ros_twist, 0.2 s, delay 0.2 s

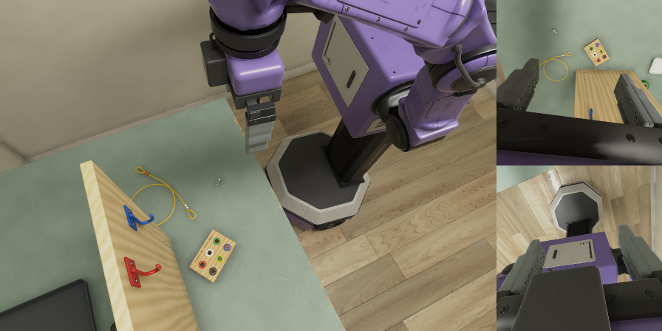R 347 -78 468, 1 0 -100, 0 -100 0, 94. L 470 272 429, 0 0 -100, 0 100 0, 94. Base. Camera 536 503 756, -13 -42 -90, -96 27 2

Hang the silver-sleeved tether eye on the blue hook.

right_twist: {linear: {x: 0.000, y: 0.000, z: 0.000}, angular: {x: 0.00, y: 0.00, z: 0.00}}
right_gripper: {position: 0.094}
left_twist: {linear: {x: 0.000, y: 0.000, z: 0.000}, angular: {x: 0.00, y: 0.00, z: 0.00}}
left_gripper: {position: 0.094}
cmd_vel: {linear: {x: 0.000, y: 0.000}, angular: {z: 0.00}}
